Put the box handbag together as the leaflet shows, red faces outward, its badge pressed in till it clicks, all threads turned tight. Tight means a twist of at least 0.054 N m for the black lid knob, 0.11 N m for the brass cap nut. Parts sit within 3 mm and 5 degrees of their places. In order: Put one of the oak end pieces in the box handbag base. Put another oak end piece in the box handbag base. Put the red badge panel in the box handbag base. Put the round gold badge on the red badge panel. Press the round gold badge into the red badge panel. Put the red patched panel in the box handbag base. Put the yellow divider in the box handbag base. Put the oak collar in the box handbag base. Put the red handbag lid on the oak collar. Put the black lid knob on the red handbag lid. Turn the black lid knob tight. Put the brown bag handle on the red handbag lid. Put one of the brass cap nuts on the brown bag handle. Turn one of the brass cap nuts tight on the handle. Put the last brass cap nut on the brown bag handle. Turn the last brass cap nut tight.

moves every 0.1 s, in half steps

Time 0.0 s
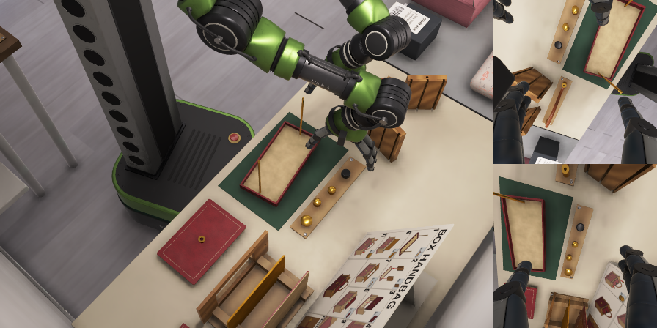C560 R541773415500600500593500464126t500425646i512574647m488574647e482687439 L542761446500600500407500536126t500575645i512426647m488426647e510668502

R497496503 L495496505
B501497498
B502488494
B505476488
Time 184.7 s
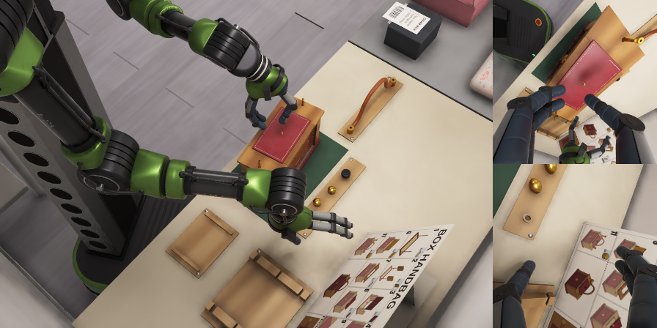C560 R527789371562578497577438486120t500431645i512568646m488568646e422724384 L504761430509598485600491502028t500523645i512478646m488478646e422726499

R487502477536578488500 L606502427512514505500
R487502477534576488500 L610528440512516505500
R488500478534572488500 L610548455511516503500
R489500482528562490500 L605570473509516504500
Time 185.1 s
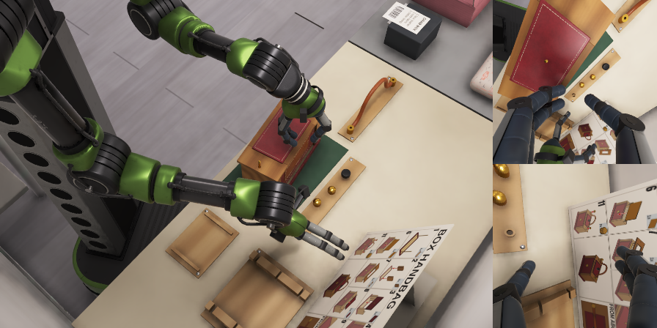C560 R526789366563576485558441444120t500431645i512568646m488568646e417725384 L522765419504600491600495493028t500523645i512478646m488478646e439725483

R490500486525550491500 L598584487509514502500
R493498491515532494500 L589596500507512502500
L583604506507512502500
R498498499502506499500 L575608514507510502500
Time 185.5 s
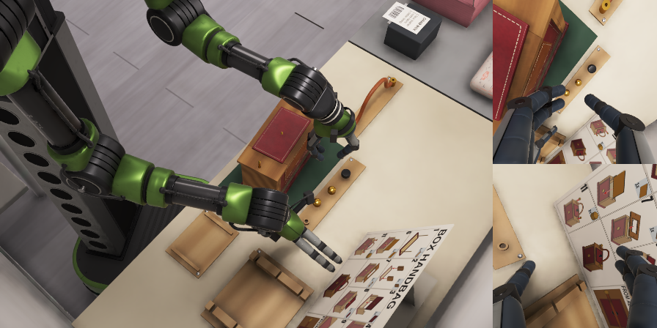C560 R525789364562576479541446426120t500431645i512568646m488568646e414725384 L538779418501600496599498485028t500523645i512478646m488478646e451721476

L567606519506510500500
L553594520504508501500
L541576520504506499500
L525548514
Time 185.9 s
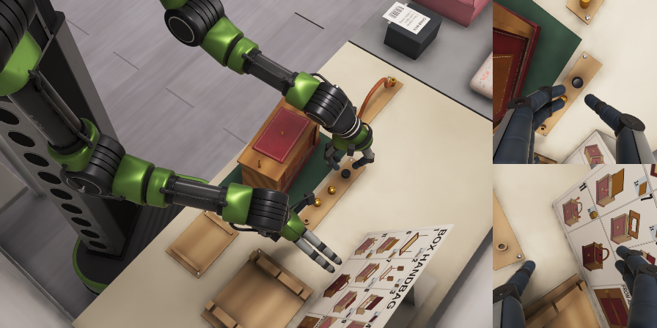C560 R525789364561576478540446426120t500431645i512568646m488568646e414725384 L548795420500600500598500480028t500523645i512478646m488478646e461717471

L510524507
hold
hold
hold
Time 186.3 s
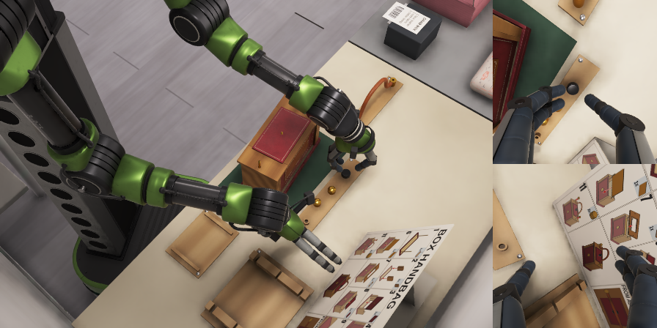C560 R525789364561576478540446426120t500431645i512568646m488568646e414725384 L550798421500600500598500479028t500523645i512478646m488478646e463716470

hold
hold
R499498502
R499498504
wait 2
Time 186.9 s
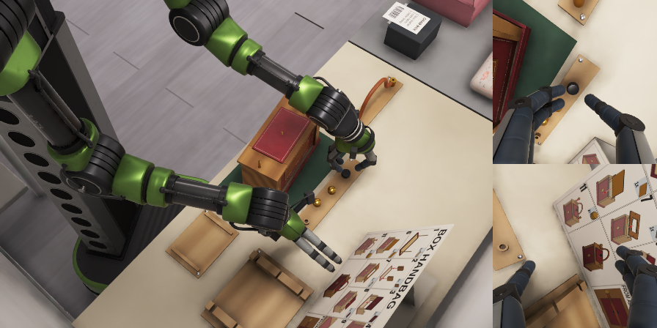C560 R525789364561576478540446426120t500431645i512568646m488568646e414725384 L550798421501600500598499479028t500523645i512478646m488478646e463716470

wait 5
L499498502
hold
hold
L497510503501502502500
L495524504
L497532503
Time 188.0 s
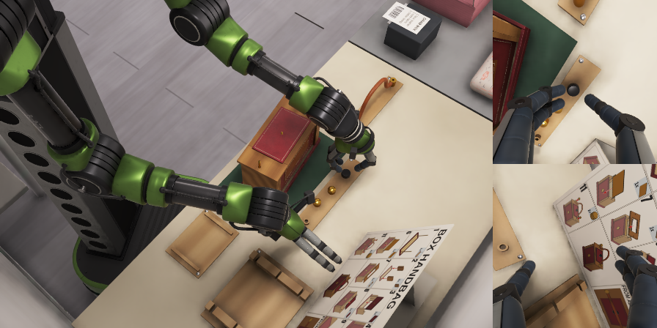C560 R525789364561576478540446426120t500431645i512568646m488568646e414725384 L549800422500600500598500479028t500523645i512478646m488478646e464715470

L497534503
L498532501
L496530501
L498520501
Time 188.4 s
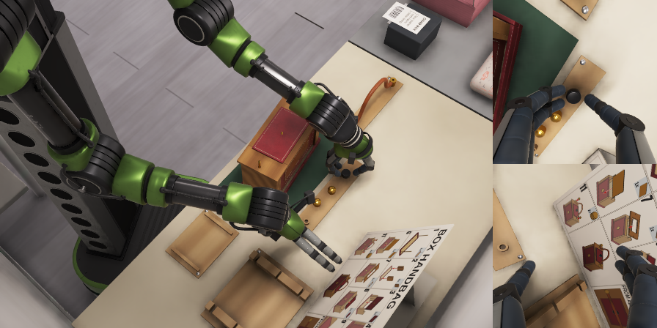C560 R525789364561576478540446426120t500431645i512568646m488568646e414725384 L549806422500600501598501479028t500523645i512478646m488478646e466714469

L498510501
hold
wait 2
Lt500497500i500503500m500504500
Li500504500m500505500
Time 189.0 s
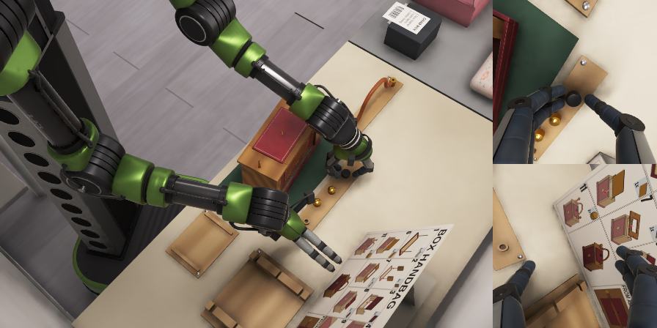C560 R525789364561576478540446426120t500431645i512568646m488568646e414725384 L549807422500600501598500479027t500522645i512479646m488479646e467713468

Lt500496500i500504500m500505500
Lt500497500i500504500m500505500
Lt500497500i500504500m500505500
Lt500497500i500504500m500505500
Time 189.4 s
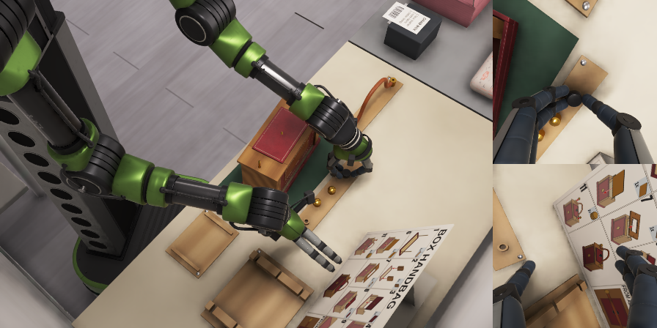C560 R525789364561576478540446426120t500431645i512568646m488568646e414725384 L549807422500600501598500479018t500519645i512484646m488484647e467713468

Lt500501501i500504501m500499500
Li500504500m500499499
Li500505500
Lt500496499i500502499m500504499
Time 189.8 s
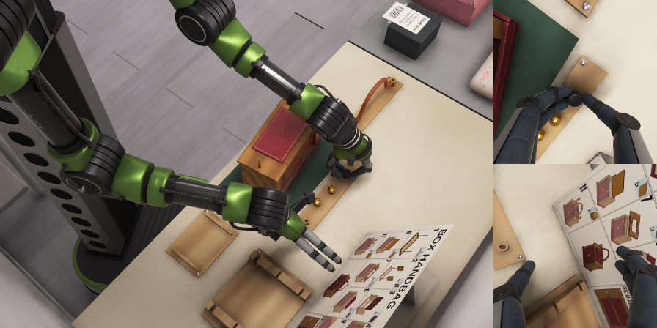C560 R525789364561576478540446426120t500431645i512568646m488568646e414725384 L549807422500600501598500479017t500520646i512487647m488484646e467713468

Lt500493498i500502499m500506499
Lt500494498i500501499m500505499
Li500502499
Lt500494498i500504498m500505499
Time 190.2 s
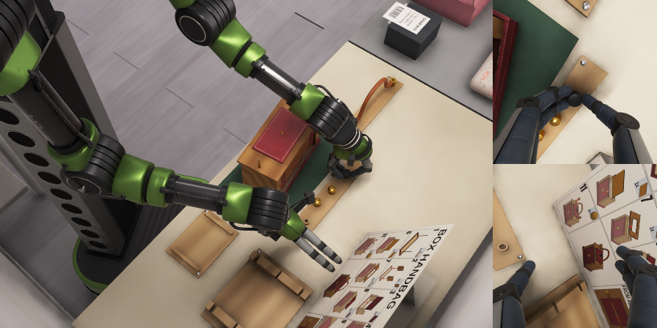C560 R525789364561576478540446426120t500431645i512568646m488568646e414725384 L549807422500600501598500479015t500518645i512487647m488485646e467713468

hold
Lm500506498
hold
Lt500494498
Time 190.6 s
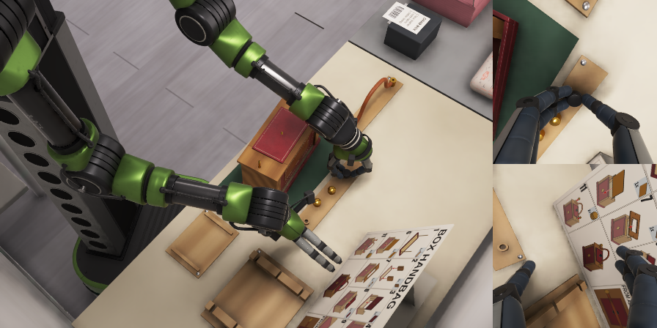C560 R525789364561576478540446426120t500431645i512568646m488568646e414725384 L549807422500600501598500479015t500518645i512487646m488486647e467713468

hold
R495498497507506502500 L499494502t500493498
R489496489516518506500 L499486502m500506498
R480494479528532513500 L498476501
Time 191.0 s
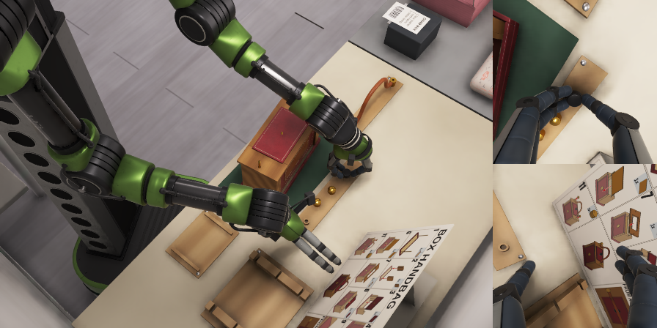C560 R524789364560577479539449423120t500431645i512568646m488568646e414725384 L549807422500600501598500478014t500518645i512487646m488486647e467713468

R471492471541546520500 L498472501i500504499
R465492464550554523500 L498476501t500493497
R462492461555560526500 Lm500507497
R461492457556562528500 L498492501i500505498
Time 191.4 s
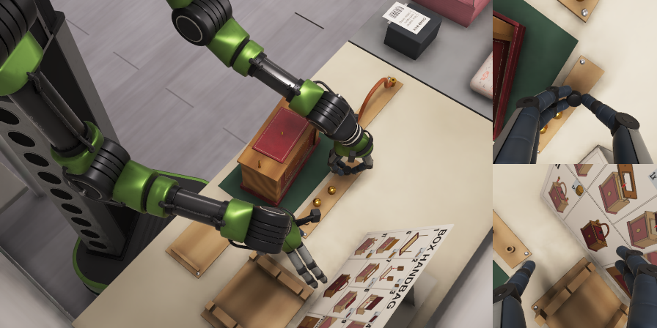C560 R519788358544588485519475405120t500431645i512568646m488568646e417725381 L549803422500600501598500478014t500517645i512487647m488485647e465715469

R461490457556562528500
R459492457558562528500 Lt500493498
R461492457558562528500
R459492456558564528500
